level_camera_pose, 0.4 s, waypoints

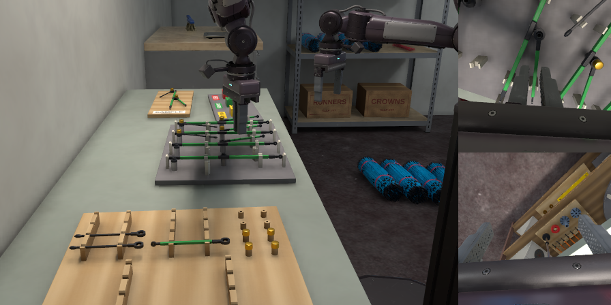R 295 331 1404, 0 100 0, -63 0 -78, 110. L 25 342 1097, 0 100 0, -37 0 93, 14. Base. Camera 412, 0 35 94, 100 0 0
R574583601500600500437500422110 L506586524500600500463500593014 B500500500

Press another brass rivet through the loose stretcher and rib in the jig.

L506583507500600500449500586021
